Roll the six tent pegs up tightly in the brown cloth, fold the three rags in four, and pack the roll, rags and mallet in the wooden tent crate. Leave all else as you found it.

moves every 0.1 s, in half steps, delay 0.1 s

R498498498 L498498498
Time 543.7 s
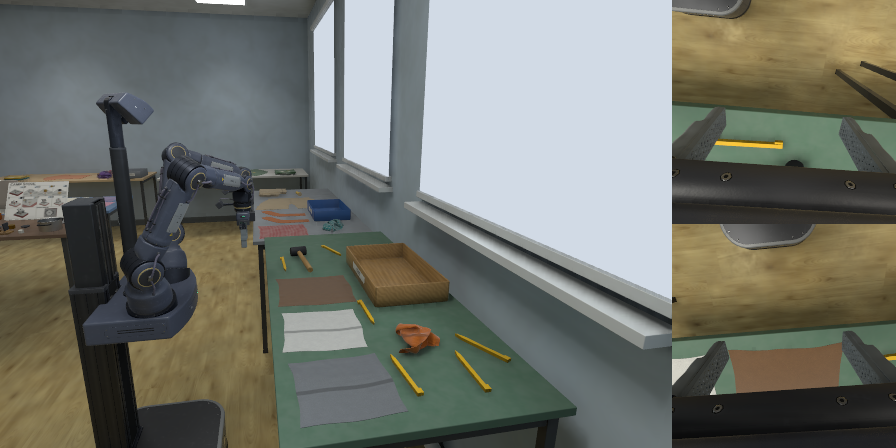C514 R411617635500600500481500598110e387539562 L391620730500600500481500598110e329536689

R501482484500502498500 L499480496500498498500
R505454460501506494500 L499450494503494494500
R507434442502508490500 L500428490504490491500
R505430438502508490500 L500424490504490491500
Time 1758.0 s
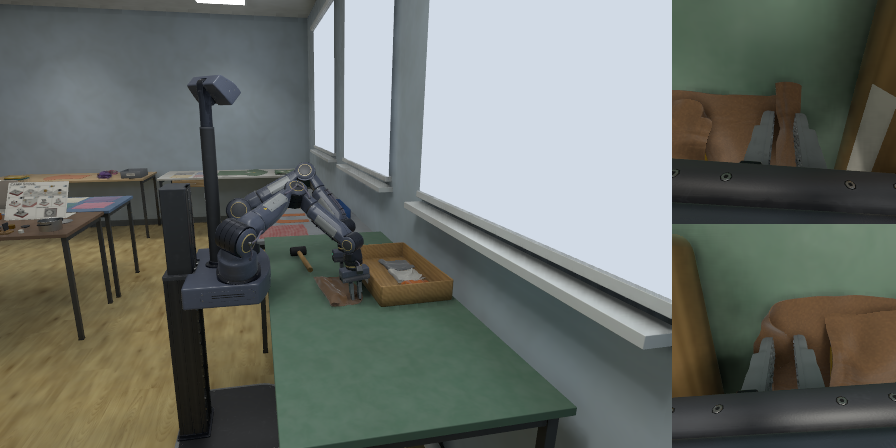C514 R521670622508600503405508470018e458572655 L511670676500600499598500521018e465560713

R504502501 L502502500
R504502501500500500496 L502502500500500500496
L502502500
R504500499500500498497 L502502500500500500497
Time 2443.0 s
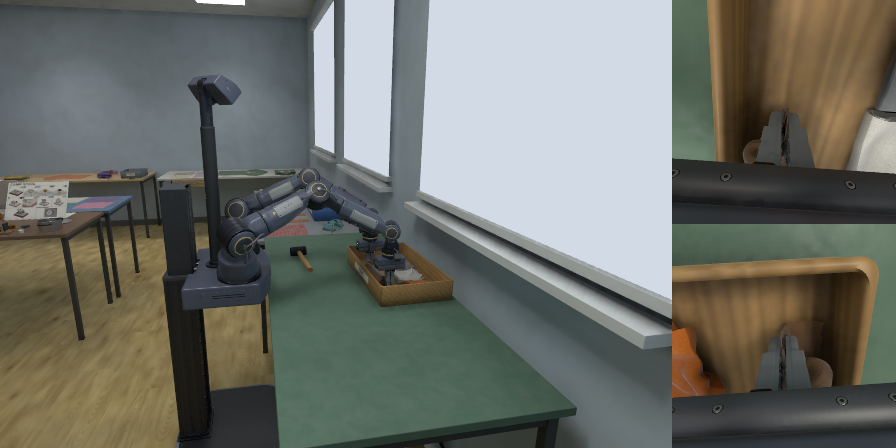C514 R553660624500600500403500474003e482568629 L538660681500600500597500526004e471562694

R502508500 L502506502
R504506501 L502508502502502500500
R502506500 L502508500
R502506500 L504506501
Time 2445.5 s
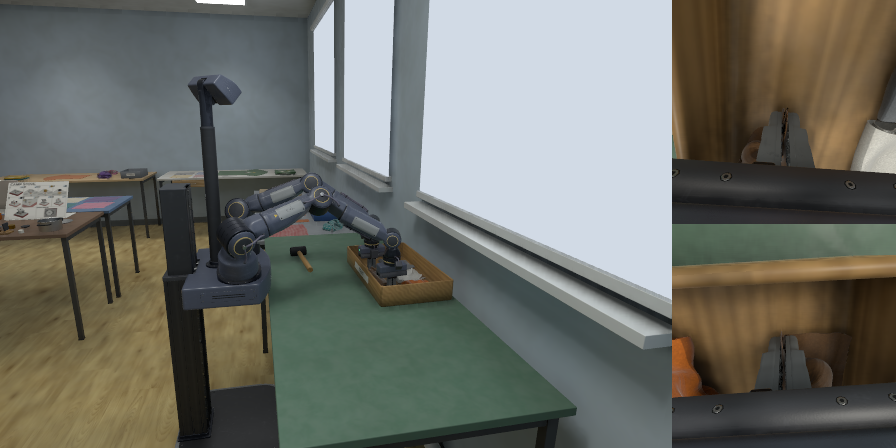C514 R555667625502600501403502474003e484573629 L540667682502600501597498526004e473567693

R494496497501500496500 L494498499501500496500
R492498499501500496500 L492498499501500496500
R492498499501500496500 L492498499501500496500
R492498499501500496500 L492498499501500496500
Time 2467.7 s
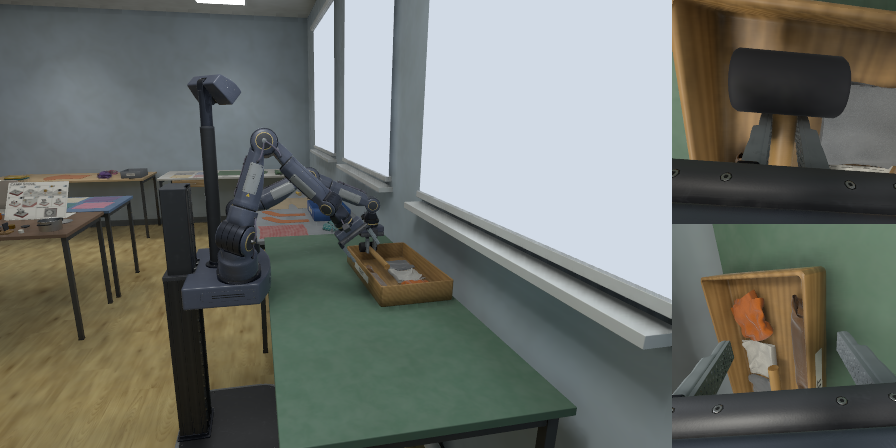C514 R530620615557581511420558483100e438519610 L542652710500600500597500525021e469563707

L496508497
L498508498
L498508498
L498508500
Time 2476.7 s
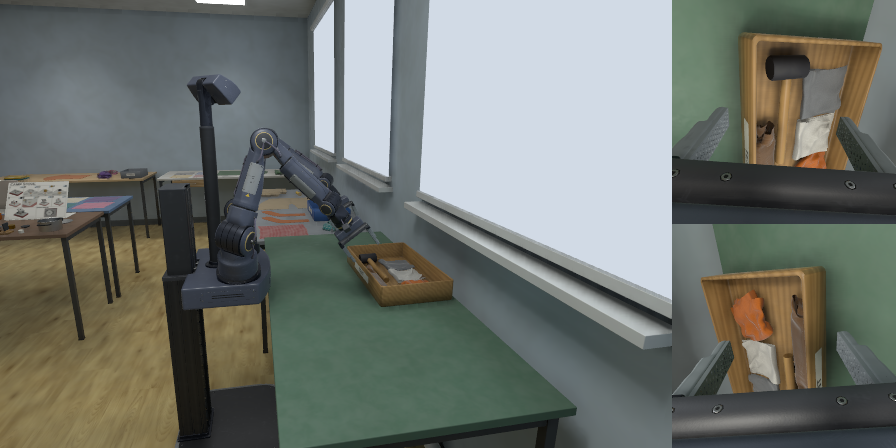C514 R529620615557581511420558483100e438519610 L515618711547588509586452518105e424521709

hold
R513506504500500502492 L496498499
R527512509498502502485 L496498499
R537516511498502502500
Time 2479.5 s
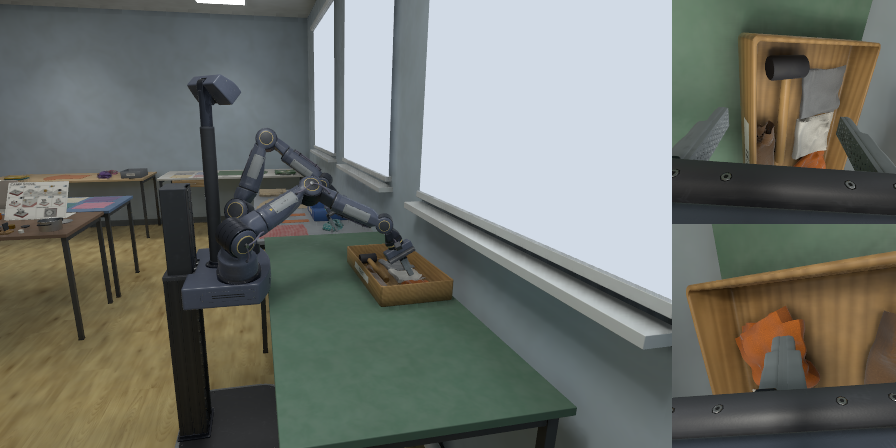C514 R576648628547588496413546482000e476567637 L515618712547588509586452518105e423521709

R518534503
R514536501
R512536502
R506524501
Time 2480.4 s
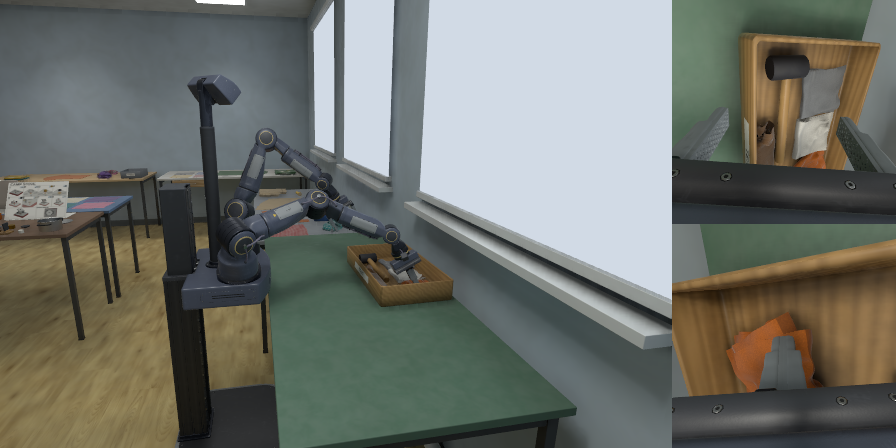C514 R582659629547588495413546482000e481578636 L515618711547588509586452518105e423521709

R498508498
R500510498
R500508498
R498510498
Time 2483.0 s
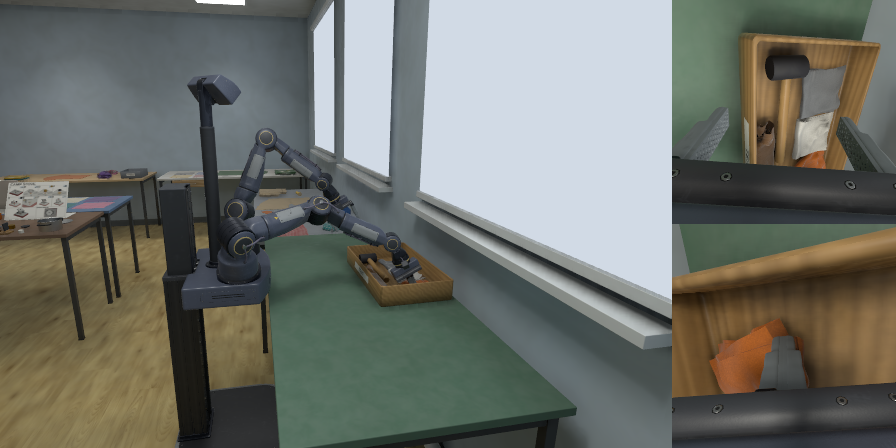C514 R583667629547588494413545482000e483584635 L515618712547588509586452518105e423521709

hold
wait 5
R499500496
R499500492
R502498490
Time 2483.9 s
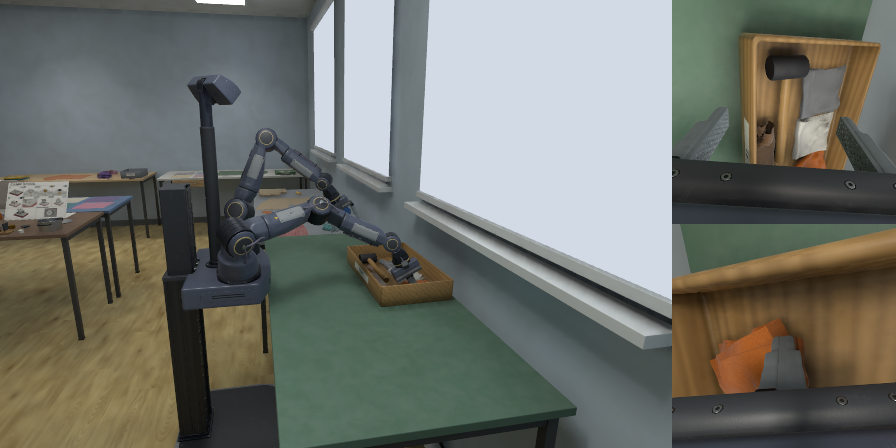C514 R583667629547588495413546482000e483584635 L515618712547588509586452518105e423521709

R501500492
R503500492
R501498492
R501498492500500502500
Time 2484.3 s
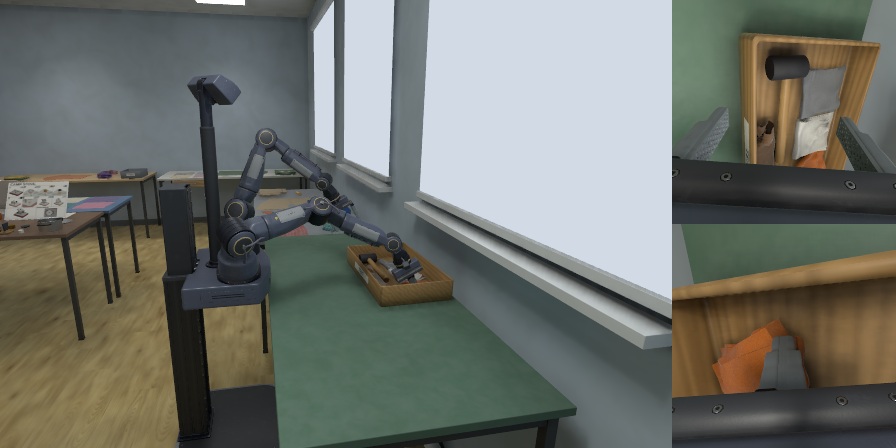C514 R584667627547588495413546482000e483584634 L515618712547588509586452518105e423521709

R501500492
R504500491
R502498490
R501498492
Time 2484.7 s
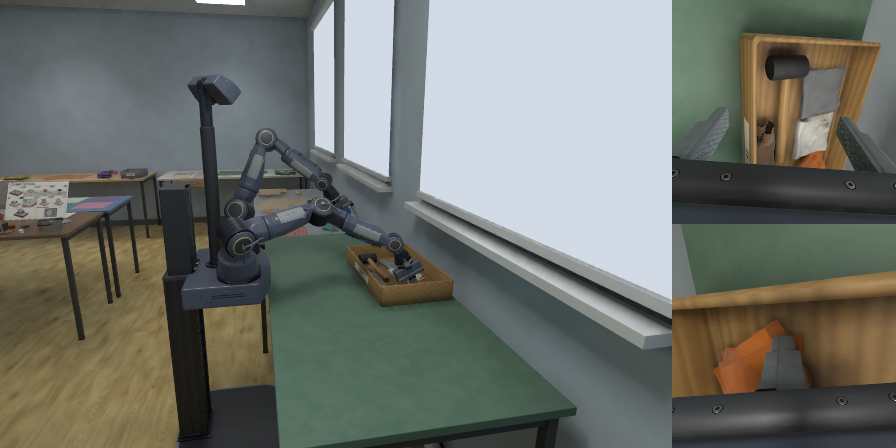C514 R584667626546588494412545482000e484585633 L515618712547588509586452518105e423521709

R501500492
R503500492
R501498492
hold
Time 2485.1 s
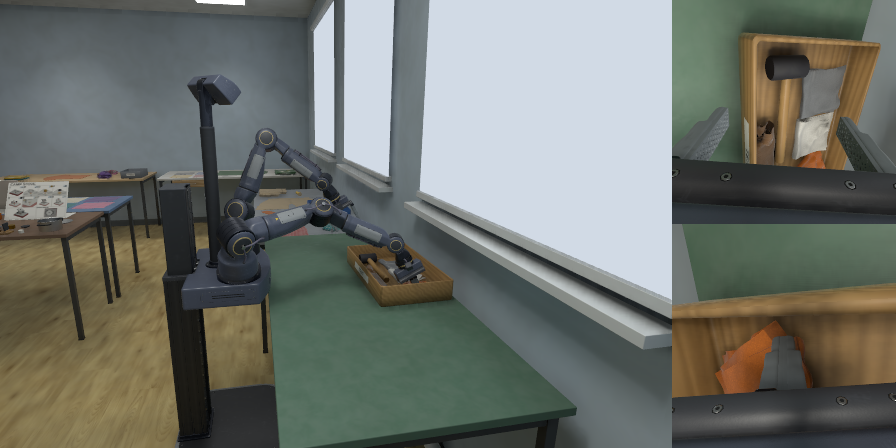C514 R585667625546588494412545482000e485585632 L515618711547588509586452518105e423521709

hold
hold
R498486500
R496470501500500498500
R493462503
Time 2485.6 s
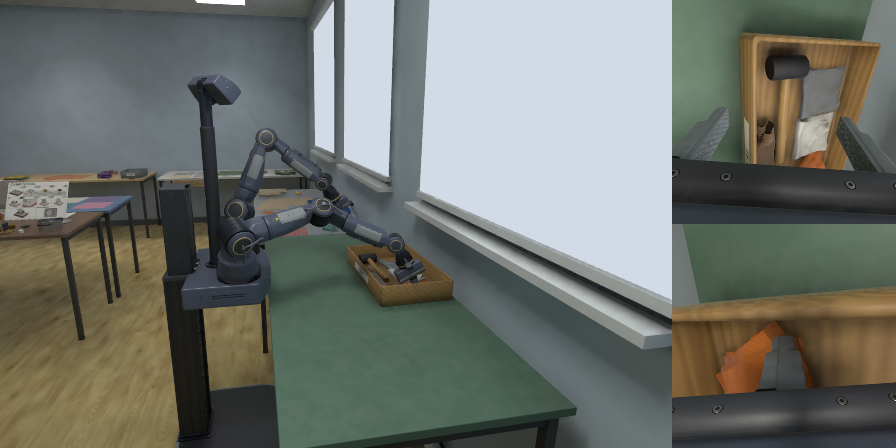C514 R585666624546589494412545482000e485584631 L515618711547588509586452518105e423521709

R491464502500500498514
R486468501502500500500
R479470502504500503527
R477470506504498503500
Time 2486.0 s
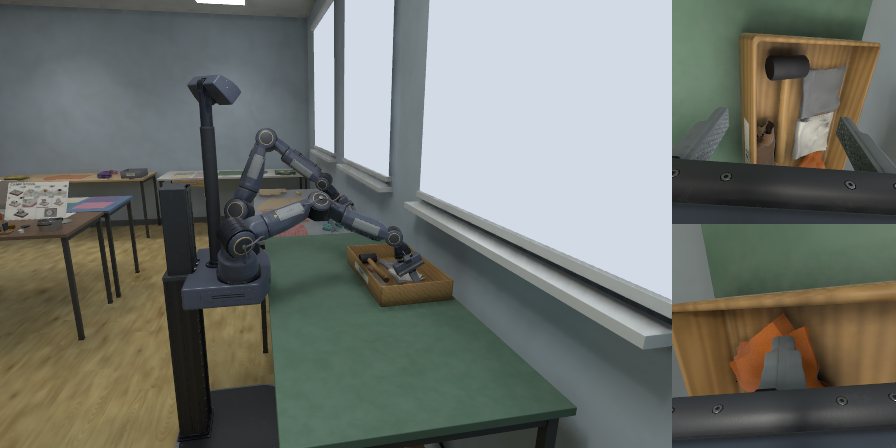C514 R584659625547588495413546482000e483578633 L515618711547588509586452518105e423521709

R475472506504498503539
R475474506504498503500
R475472504504498503529
R477472506
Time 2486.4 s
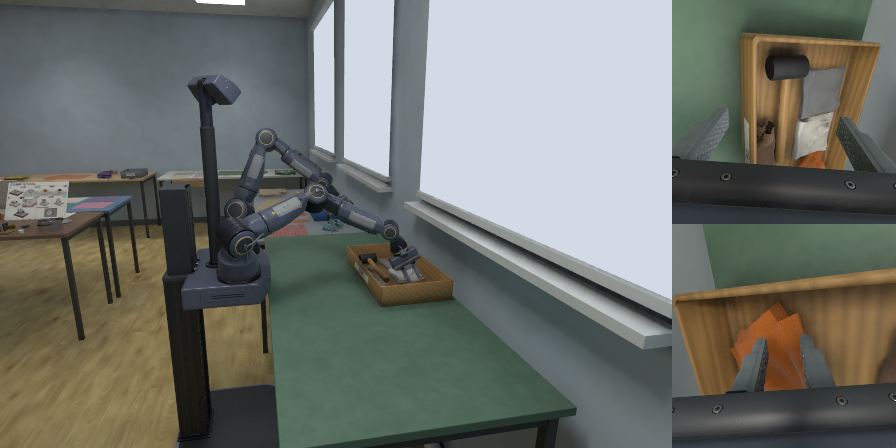C514 R579653626546589498412544482038e479571634 L515618711547588509586452518105e423521709

R477472504502498502513
R475472504503498505500
R475472504503498505513
R477472506
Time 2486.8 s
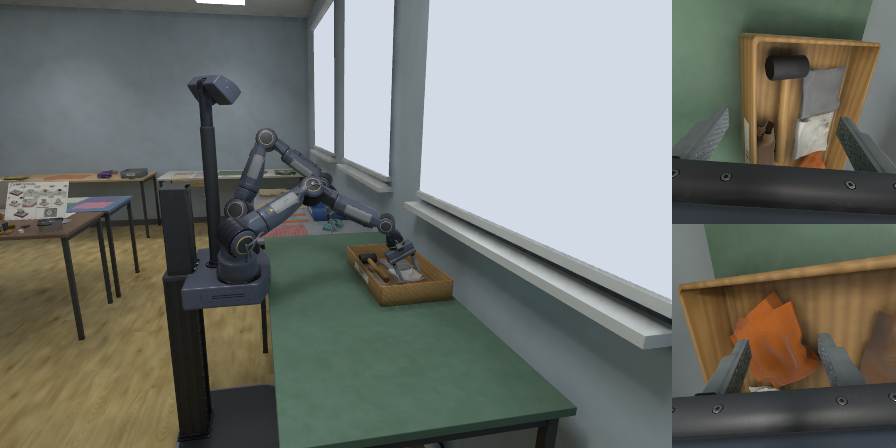C514 R574647628544590500412543482065e476564635 L515618712547588509586452518105e423521709

R477472506502498502513
R475472504504498503500
R477474502504500503500
R486484501
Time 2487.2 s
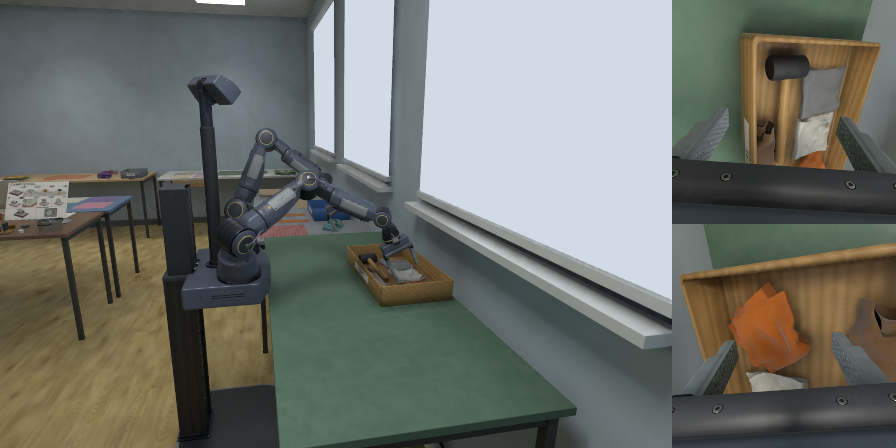C514 R569642629542591503411541481090e472559635 L515618712547588509586452518105e423521709

hold
hold
hold
R481484492502498498504
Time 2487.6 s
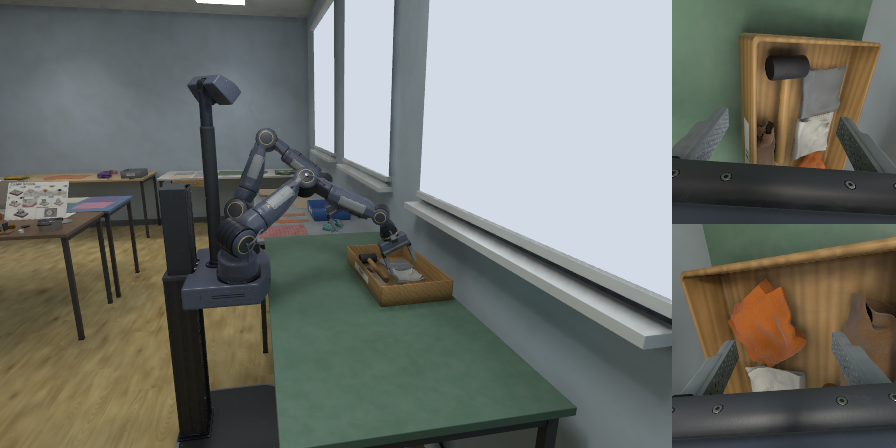C514 R568640629541591503411541482090e471557636 L515618712547588509586452518105e423521709

R464468485505498497508e474450485
R456460484505498497500
R455462482505498497512
R456464484505498497500
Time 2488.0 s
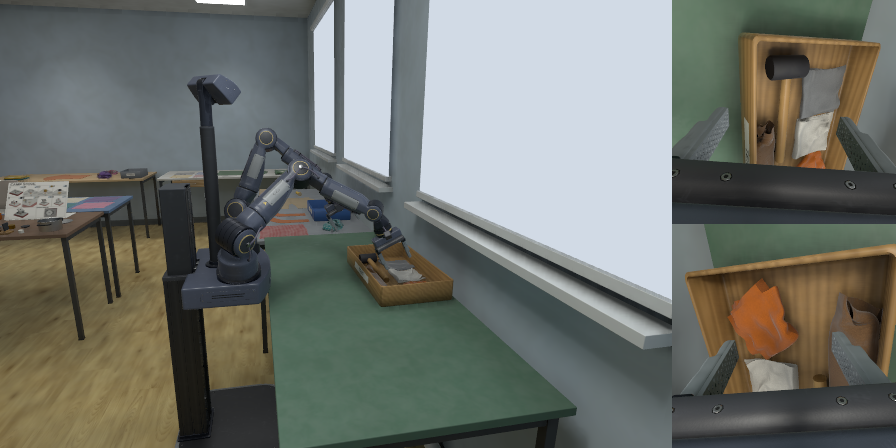C514 R561634627543590506412543482096e466548633 L515618711547588509586452518105e423521709

R457464482505498497503
R455464482503498496500
R453468481503498496500
R453472481
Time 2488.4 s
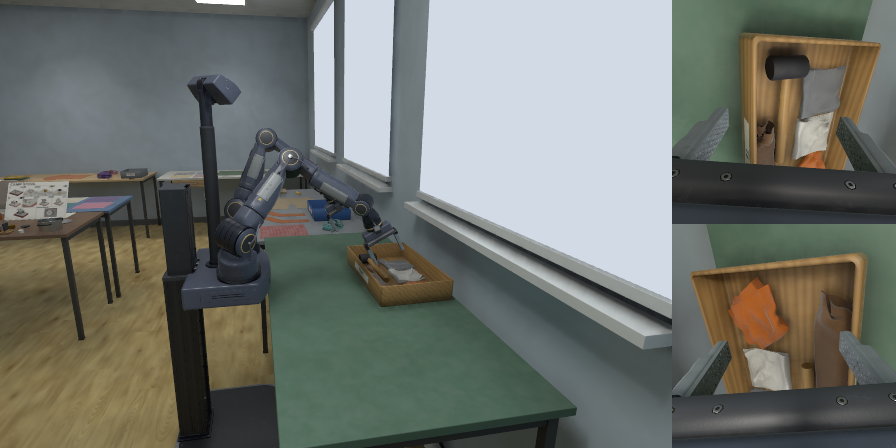C514 R551626623545589510413546482105e458538629 L515618711547588509586452518105e423521709

R451476477500500498500
R449478476501500496500
R449478476
R447478478500502498500
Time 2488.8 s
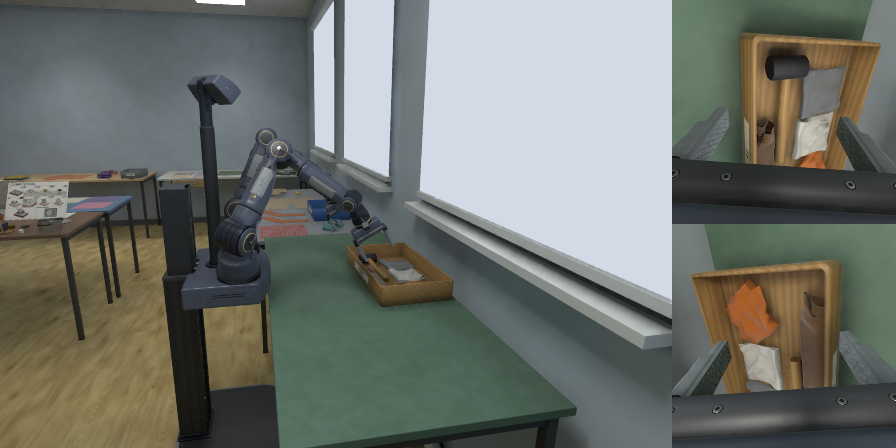C514 R541621619548587511415549482105e449529625 L515618711547588509586452518105e423521709

R451480479500500498500
R470488486500500498500
hold
hold
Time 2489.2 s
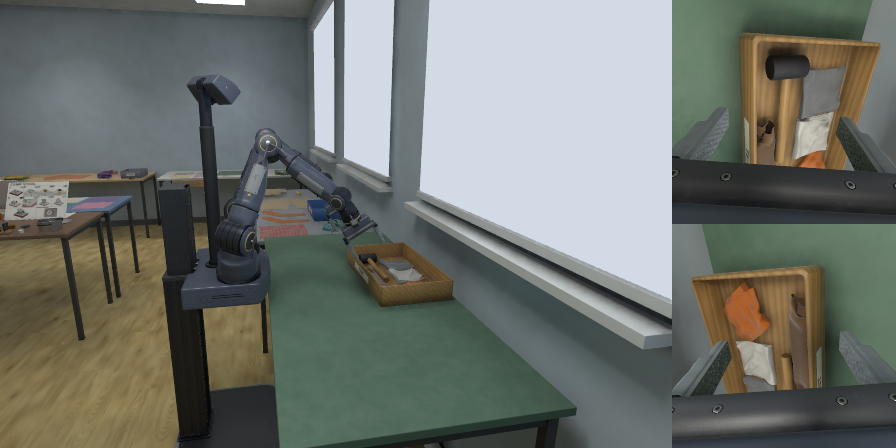C514 R533618616549587511415550482105e441524620 L515618711547588509586452518105e423521709

hold
R498498500
hold
hold
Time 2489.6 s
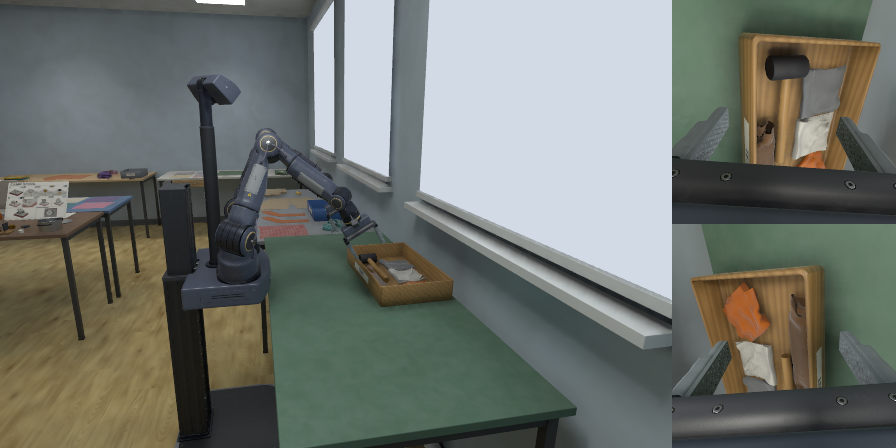C514 R533618616549587510415550482105e441524621 L515618711547588509586452518105e423521709

R498498500
hold
hold
hold
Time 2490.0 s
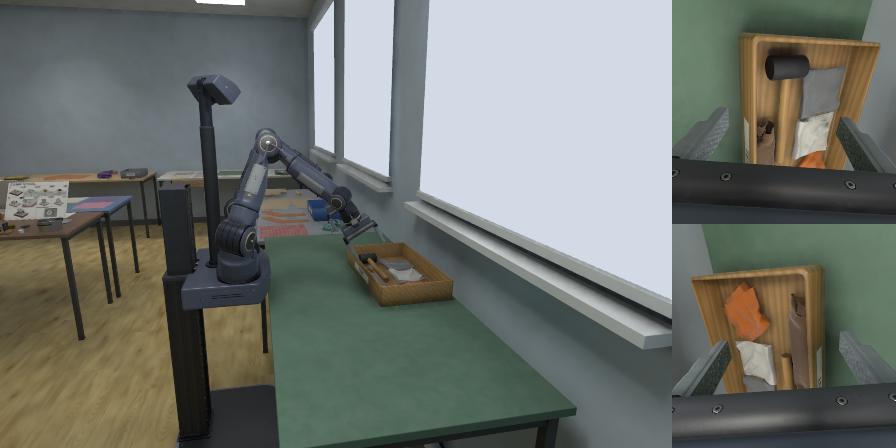C514 R533618616549587510415550482105e440524621 L515618711547588509586452518105e423521709

hold
hold
hold
hold
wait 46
done
